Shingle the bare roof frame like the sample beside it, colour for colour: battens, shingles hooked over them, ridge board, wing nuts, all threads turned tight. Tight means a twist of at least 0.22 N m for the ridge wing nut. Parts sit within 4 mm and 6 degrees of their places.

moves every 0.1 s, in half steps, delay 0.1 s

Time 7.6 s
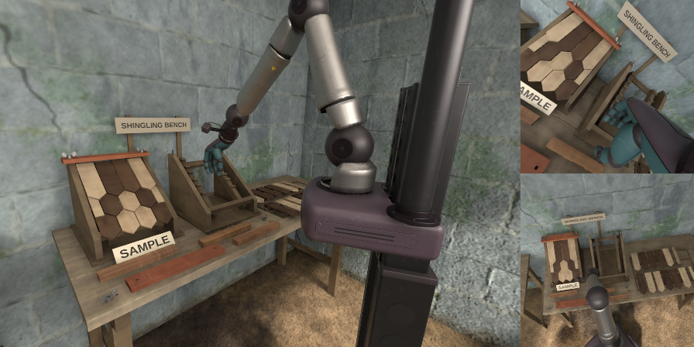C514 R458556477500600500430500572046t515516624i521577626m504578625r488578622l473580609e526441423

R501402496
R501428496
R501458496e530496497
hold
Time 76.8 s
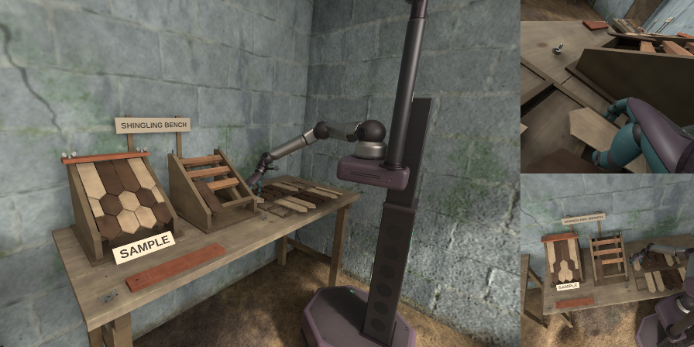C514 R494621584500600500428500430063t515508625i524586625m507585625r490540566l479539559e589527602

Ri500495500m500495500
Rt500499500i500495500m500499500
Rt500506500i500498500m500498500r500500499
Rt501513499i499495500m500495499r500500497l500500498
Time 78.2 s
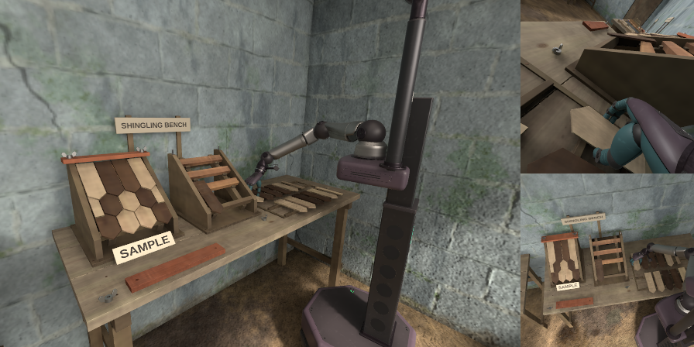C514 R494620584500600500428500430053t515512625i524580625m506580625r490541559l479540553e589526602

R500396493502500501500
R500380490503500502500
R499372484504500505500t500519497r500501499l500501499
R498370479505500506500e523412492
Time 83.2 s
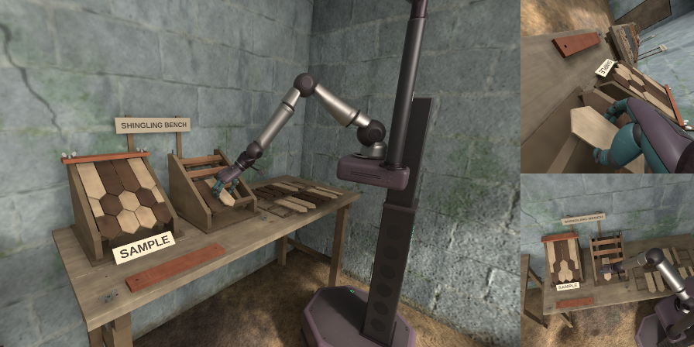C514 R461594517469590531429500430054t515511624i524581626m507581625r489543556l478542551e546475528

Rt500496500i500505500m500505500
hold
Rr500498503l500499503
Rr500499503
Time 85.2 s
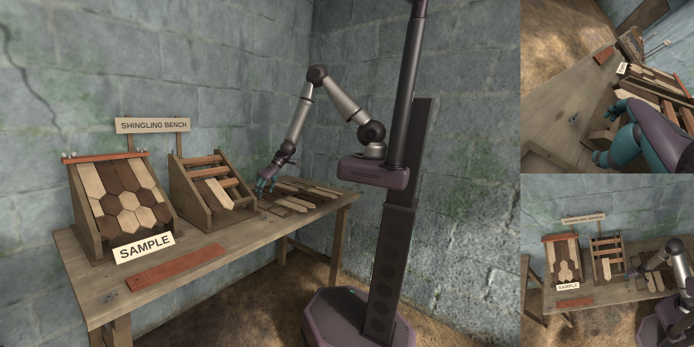C514 R511598537485598514428499430063t515508624i524586625m506586625r490540566l479539559e563463551

R609540561486500485500
R607542560486500485500
R606546559486500485500
R599550554490500490500
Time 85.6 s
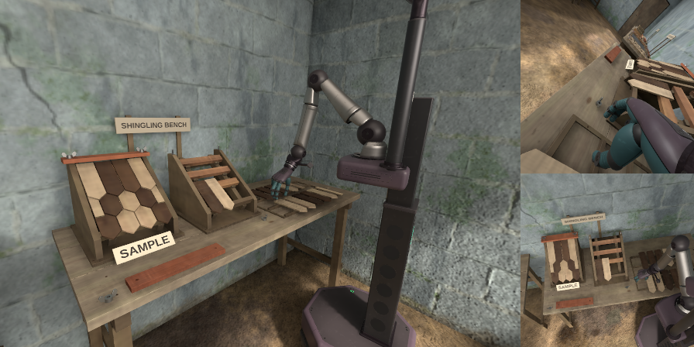C514 R533606549495600505428500430063t515508624i524586625m506586625r490540566l479539559e567469566

R587552547493500492500
R562546534
R537536520
R518522509
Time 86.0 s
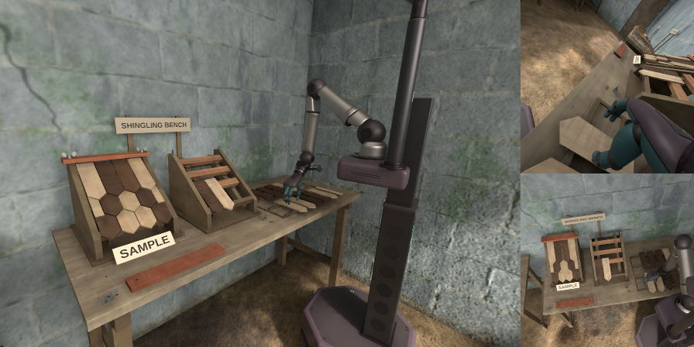C514 R547615556500600500428500430063t515508624i524586625m506586625r490540566l479539559e568476575

R508510503500500500500
hold
hold
hold
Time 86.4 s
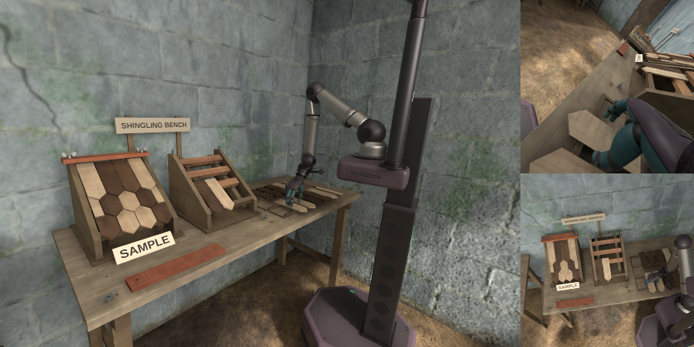C514 R549617557500600500428500430063t515508624i524586625m506586625r490540566l479539559e568478576

hold
hold
R500500497
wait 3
R502502501
R502506501
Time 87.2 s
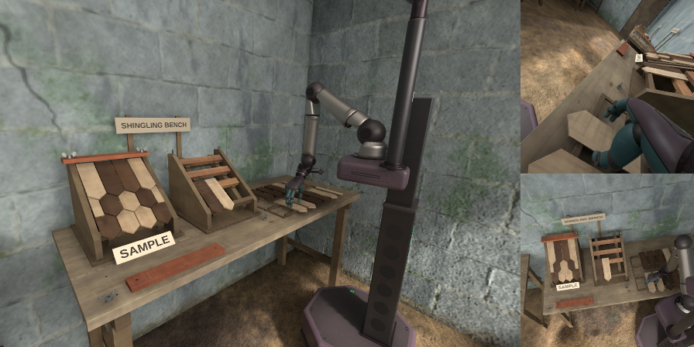C514 R549617557500600500428500430063t515508624i524586625m506586625r490540566l479539559e568478576

R502514501
R501520498
R501518498
R500512500
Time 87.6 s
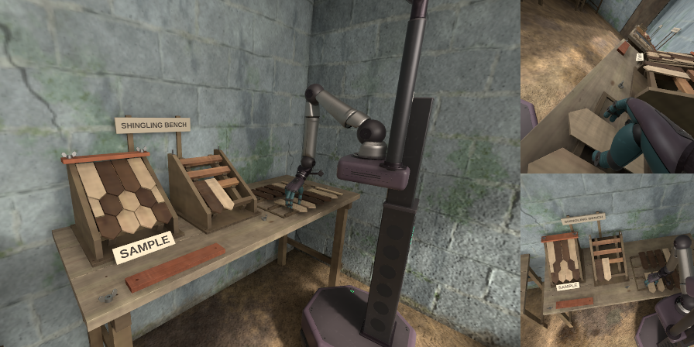C514 R548620557500600500428500430063t515508624i524586625m506586625r490540566l479539559e567481577

R502506501
hold
hold
Rt500505500i500495500m500495500
R501500498
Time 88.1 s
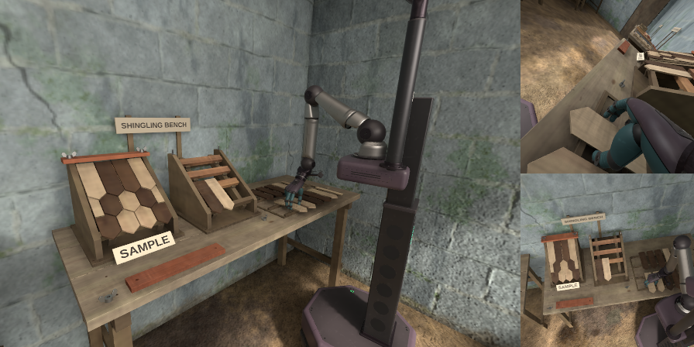C514 R548621557500600500428500430063t515508624i524586625m506586625r490540566l479539559e567482578

R501502498t500505500m500495500
Rt499500500i500495500m500495500
Rt500504500i500498500m500498500
Rt500511499i500496499m500496499r500501498l500500499
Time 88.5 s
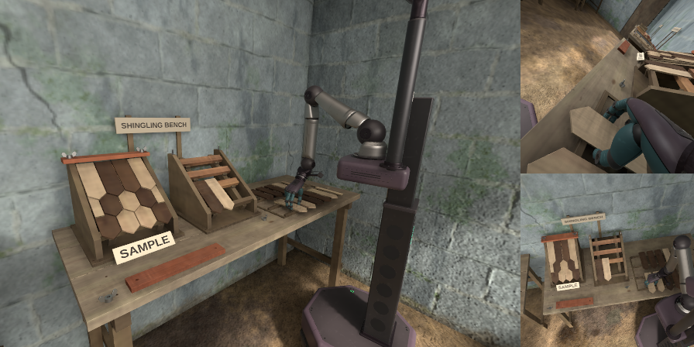C514 R548621557500600500428500430056t515511624i524581626m506581626r490540566l479539559e567482578

Rt501519498i499494499m500494498r500500497l500500497
Rt501519498i499493499m500493498l501500497
Rt501519497i499491499m500491498r500500497
Rm500490498r500500497l501501498
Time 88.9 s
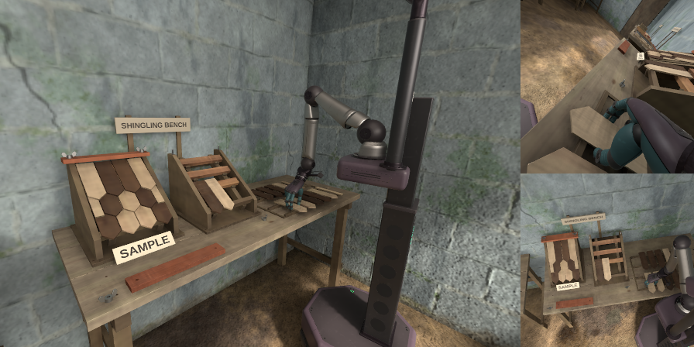C514 R548622557500600500428500430053t515513624i524581625m506581625r490540563l479540556e567482578

R502500501l500500498
Rt501518498r500500497l500500498
R503496500l500500498
R503486500
R500470497r500501497l500501498
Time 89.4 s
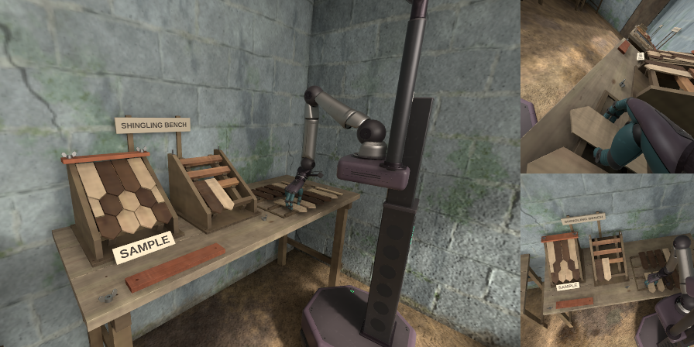C514 R548621557500600500428500430053t515513624i524581625m506581625r490540559l478540553e567482577

R490442493
R482418484503500502500
R463404473505500506500
R447402461508500509500r500502499l500501499
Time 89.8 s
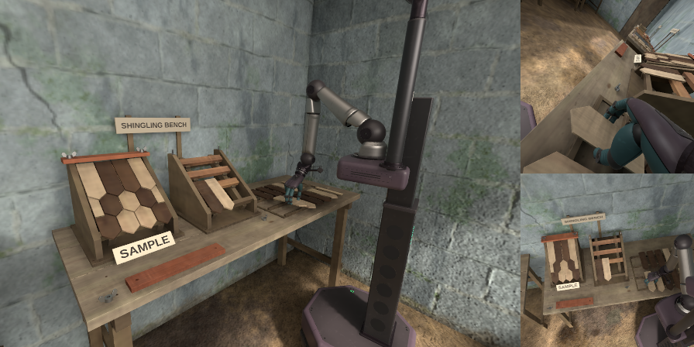C514 R547613556499600501428500430053t515513624i524580625m506580625r490541557l478541552e569474573

R431410451512500511500
R422418447513500512500
R416428442513500512500
R411434442514500515500
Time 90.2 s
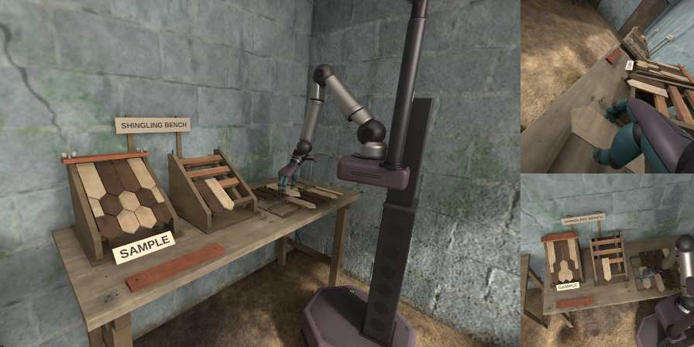C514 R535596549493599508428500430053t515513624i524581625m506580625r490542556l478542551e573459559

R407442441514500515500
R401448442514500515500
R399456442514500515500
R396462442514500515500
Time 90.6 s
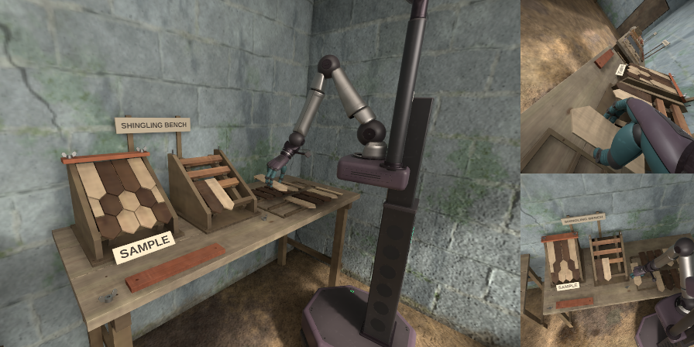C514 R515585537484597517428500431053t515513624i524581625m506580625r490543556l478542551e573452545

R393472446514500515500
R391480449514500515500
R388494456515500514500
R389508465513500512500
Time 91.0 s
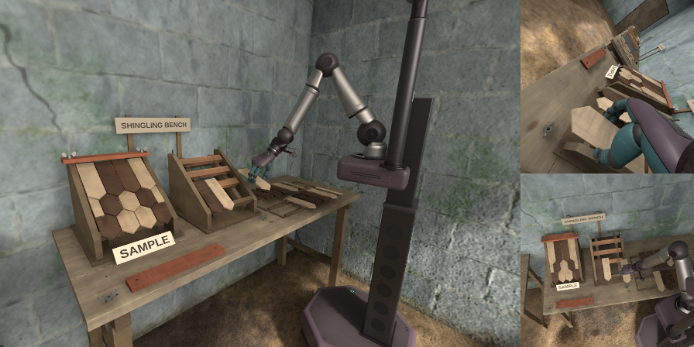C514 R497580529477594524428500431053t515513624i524581625m506580625r490543556l478542551e569453538

R399526482510500510500
R415540497507500508500
R441542509504500505500
R466534512
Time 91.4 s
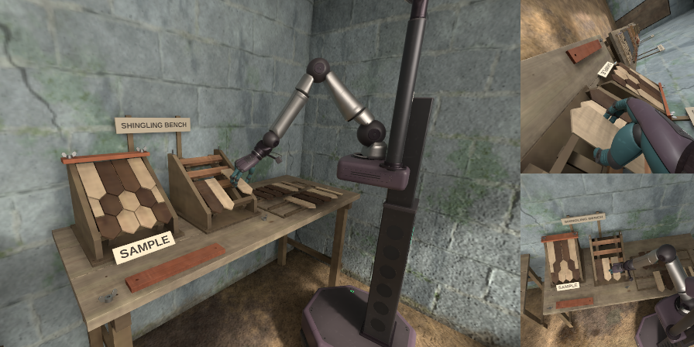C514 R476585524471591531428501431053t515513624i524581625m506580625r490543556l478542551e555463531

R487518510
R498506506
hold
hold
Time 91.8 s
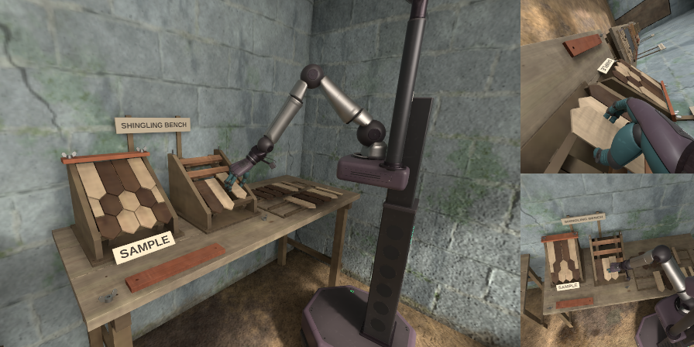C514 R473589526470590531428500431053t515513624i524581625m506580625r490543556l478542551e553466531

hold
hold
hold
R503496502
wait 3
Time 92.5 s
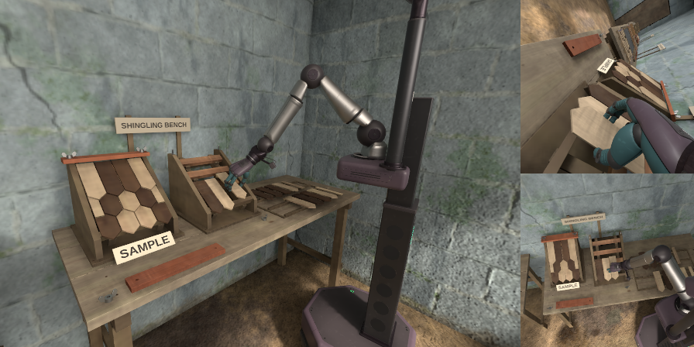C514 R473589526470590531428500431053t515513624i524581625m506580625r490543556l478542551e553466531

R502502501
R499508504500498500500t502519498
R497514508
R496518509
R496520509
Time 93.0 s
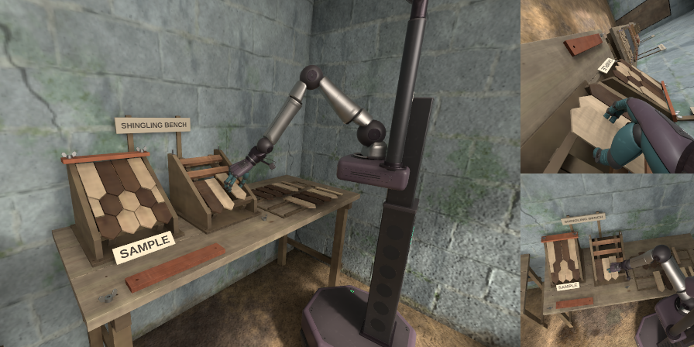C514 R473590527470590531429500430053t516513625i524581625m506580625r490543556l478542551e553467532

R498518506
R500512503
R504508498498500499500t501514498i500493500m500493499
R505504496t500505500i500498500m500498500
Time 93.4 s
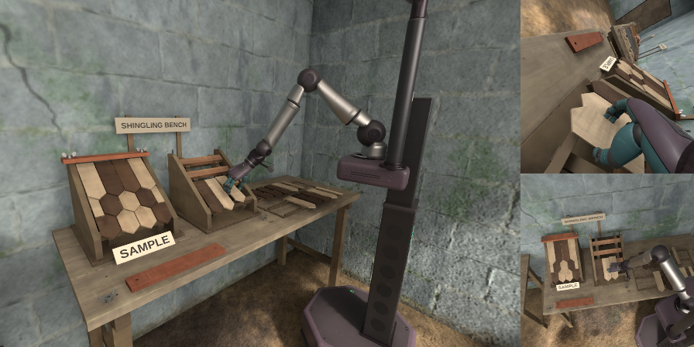C514 R472594528470590531429500430053t516513625i524581625m506580625r490543556l478542551e550470533

Rt500499500i500501500m500501500
Rt500497500i500503500m500503500
R504498498t500496500i500505500m500505500
hold
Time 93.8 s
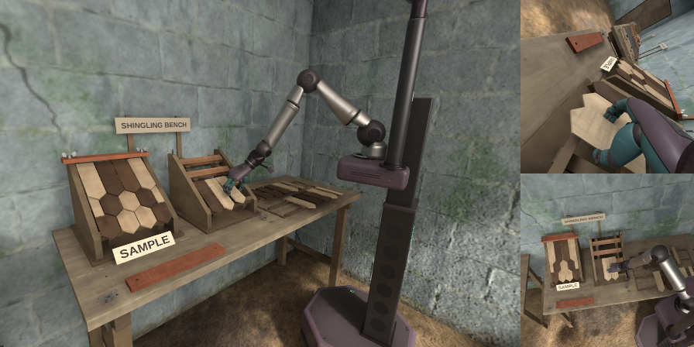C514 R472594528471591530429500430057t516510625i524582625m506582625r490543556l478542551e550470533

Ri500502500m500502500r500500503l500499503
Rr500499504
Rr500498507l501498506
R506494499l501499503
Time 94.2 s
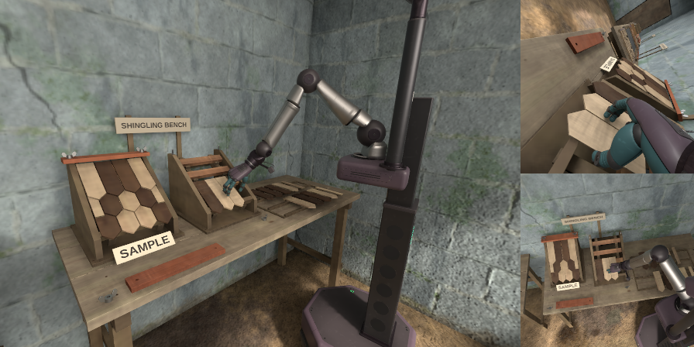C514 R472594527471591530429500430063t516508625i524586625m506586625r490542558l478541553e550470533

R510484493r500500504l500500503
R519470492r500500502l500500502
R528456499r500500502
R540446517498500499500
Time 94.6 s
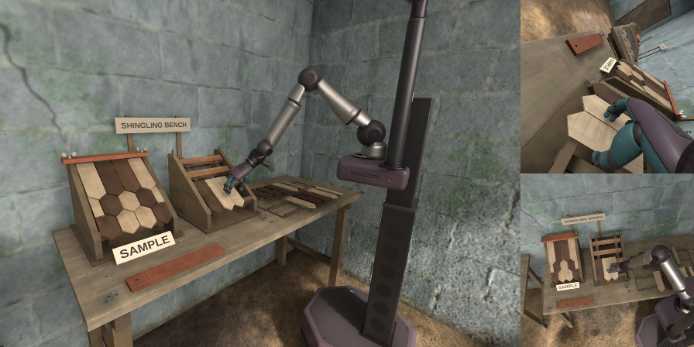C514 R473592526471591530429500430063t516507625i524586625m506586625r490541564l478540557e552468532

R550440547495500496500r500500502l501500501e562456574
R553446572493500492500e572466611
R551456585493500492500e566476602
R546468589492500491500l500499501e550480557
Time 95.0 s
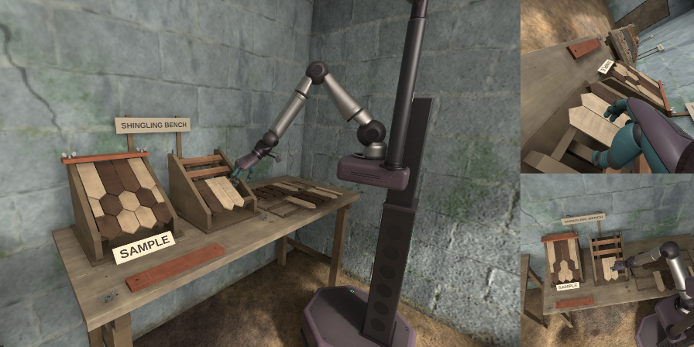C514 R481582533473592528429500430064t516507625i524586625m506586625r490541566l479540559e562460542

R546478592490500490500
R551486603487500488500
R554494612487500488500
R552500618488500486500
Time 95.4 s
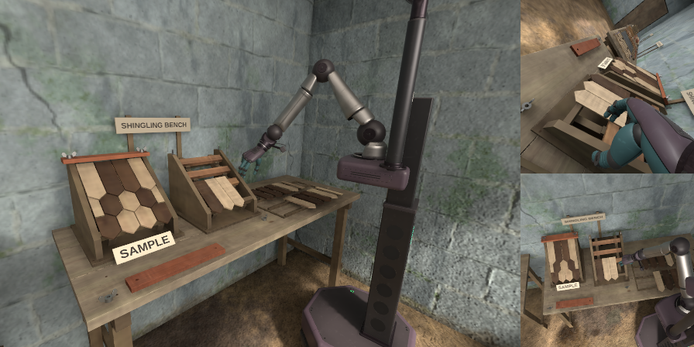C514 R489578549478595522429500430064t516507625i524586625m506586625r490541566l479539560e569457550

R550512617488500486500
R547522615488500486500
R544536612487500488500
R542546608487502488500e482556564
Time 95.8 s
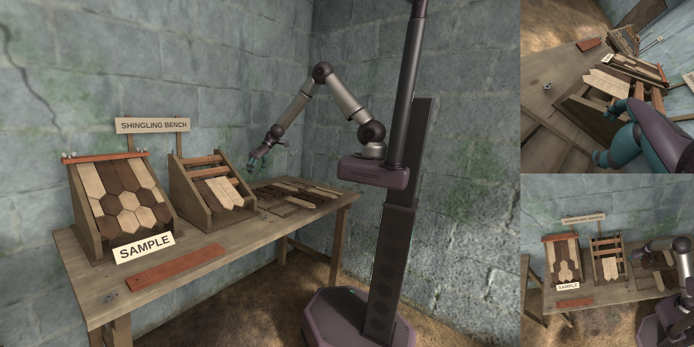C514 R498580570486598515429500430064t516507625i524586625m506586625r490541566l479539560e569460555

R538562600487502488500e480570570
R535576591487500488500
R528590576488500489500
R522602561490500490500
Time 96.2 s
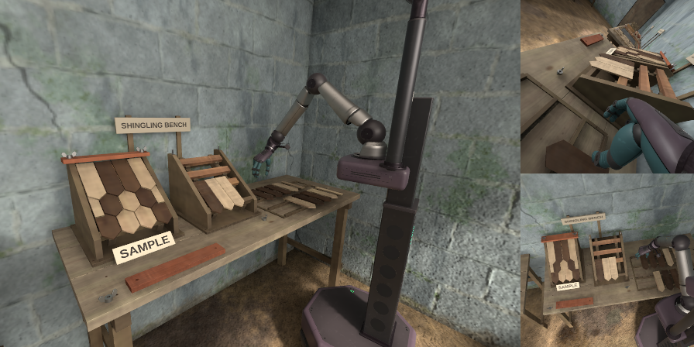C514 R505590588494600506428500430064t516507625i524586625m506586625r490541566l479539560e566471567

R515606544493500492500
R510602527495500494500
R506582515e487574530
R505558506
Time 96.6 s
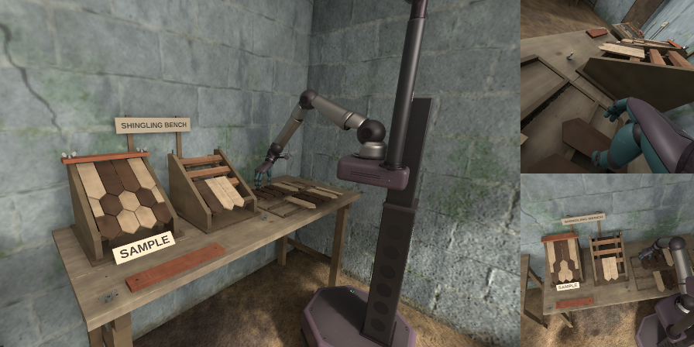C514 R508609597499600500429500430064t516507625i524586625m506586625r490541566l479539560e561489576

R503530502
R501512498
hold
hold
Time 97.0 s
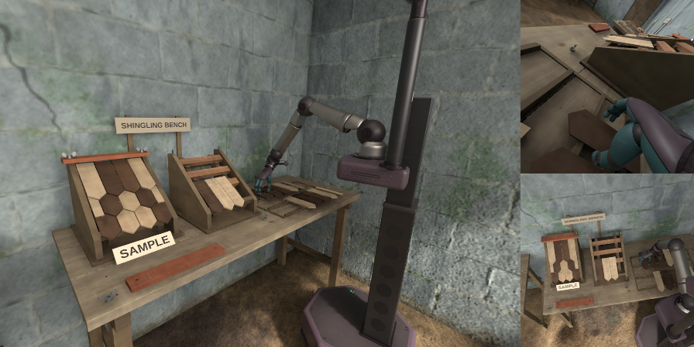C514 R509617598500600500428500430064t516507625i524586625m506586625r490541566l479539560e560496579

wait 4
R501498498
hold
hold
R501502498
R501508498
R500514500
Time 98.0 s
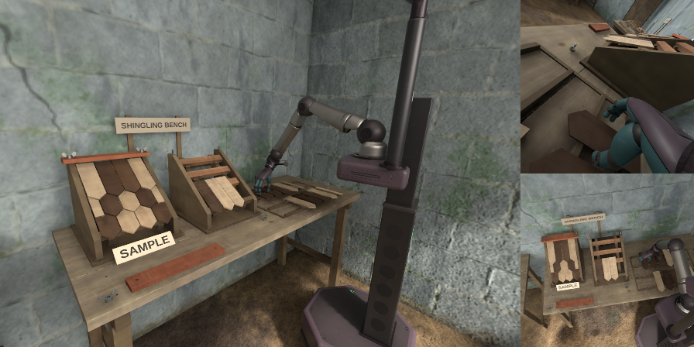C514 R509617598500600500428500430064t516507625i524586625m506586625r490541566l479539560e560496579

R500520500
R500518500
R500514500t499505500i500495500m500495500
Rt499510500
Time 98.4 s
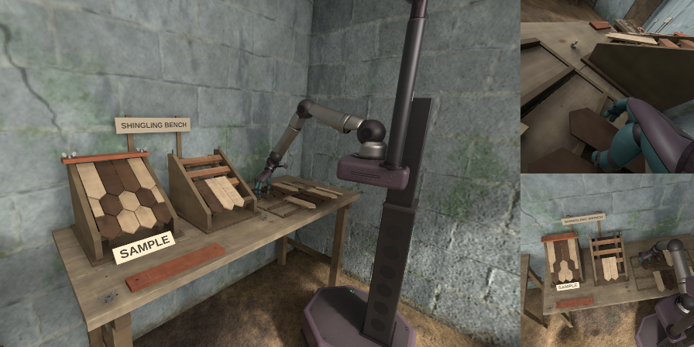C514 R508621598500600500428500430063t516507625i524586625m506586625r490541566l479539560e559498579

R501504498i500495500m500495500
Rt500498500i500495500m500498500
R503502500t501504499i500497500m500496499r500500499
R503500500t501511499i499494500m500494499r500500497l501500498
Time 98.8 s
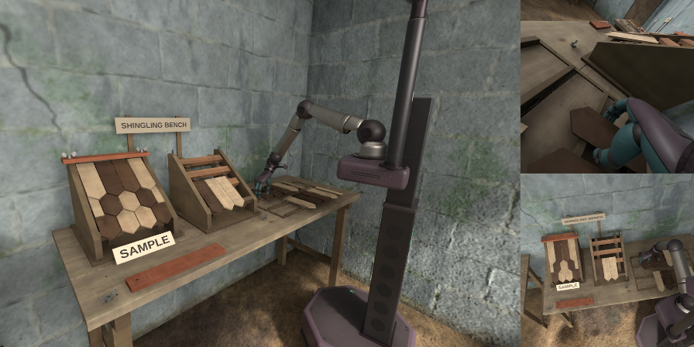C514 R508621598500600500428500430056t515510625i524581625m506581625r490541566l479539560e559499579

R503496500t502519497i499493499m500492498
R503484500t501518498r500500497l501500497
R501466498t501519497i499491499m500491498r500500497l501500497
R500436493t501518498i499490499m500490498
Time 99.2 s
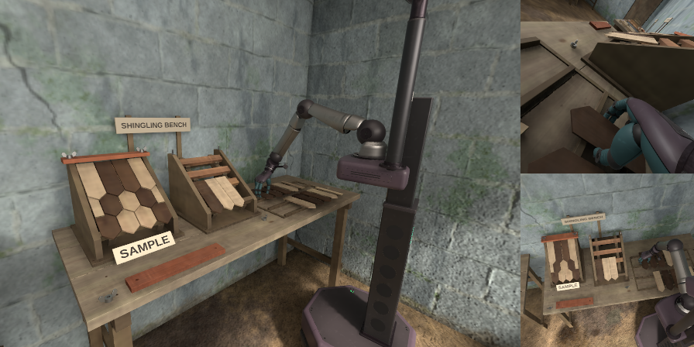C514 R508620598500600500428500430053t515513624i524581625m506581625r490541563l479539557e559499579

R498410483502500504500r500500497l500500498e515424476
R498390466505500506500r500500497l500500498e523400465
R495384449510500510500e530390453
R492388434512500511500r500501497l500501498e531388441
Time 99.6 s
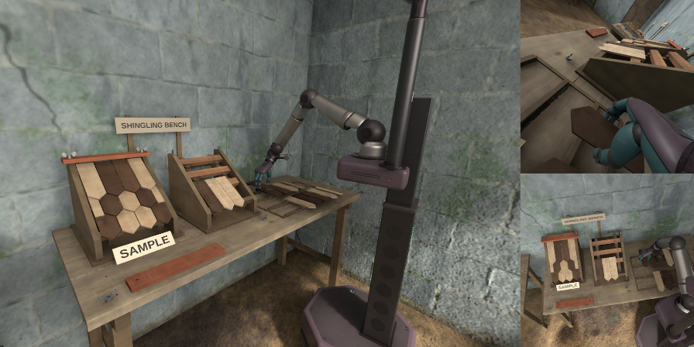C514 R508604594497600502428500430053t515512624i523580625m506580625r491540560l479539554e562486575

R489396422513500512500e535396436
R485404409515500514500
R484414401515500514500r499501498l500501499
R480424393514500515500
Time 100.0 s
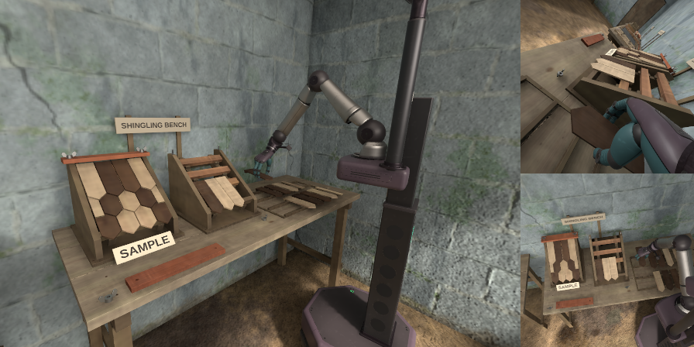C514 R504584578488599512428500430053t515512624i523580625m506580625r490541557l479540552e570462561

R478434389512500514500
R474444384513500512500i500491499r500501499l500501499
R471456381515500514500
R464472378514500515500e515478469
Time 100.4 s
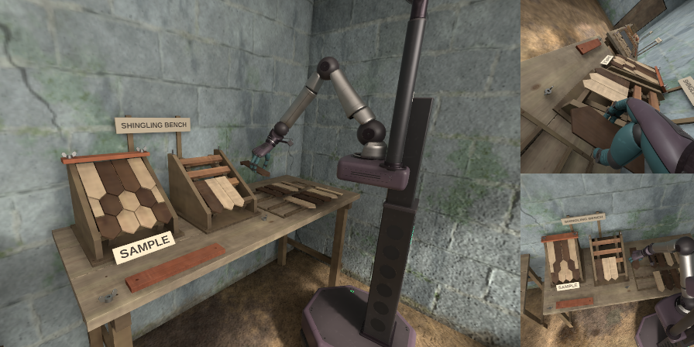C514 R499573558480596521428500431053t515512624i524580625m507580625r490542556l478541551e575452549

R460490383514500515500
R461516399510498513500e474514491
R461538419510498510500e445524467
R463562450507500508500
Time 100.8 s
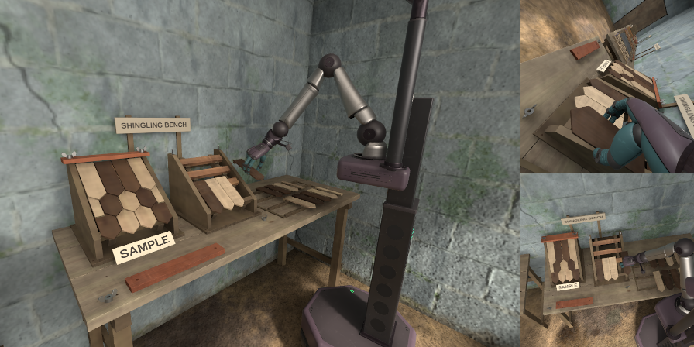C514 R492574540473592527428500430053t515512624i524580625m507580625r490543556l478542551e575452547

R461574476508500506500
R470568497
R481550506502500504500
R492526507
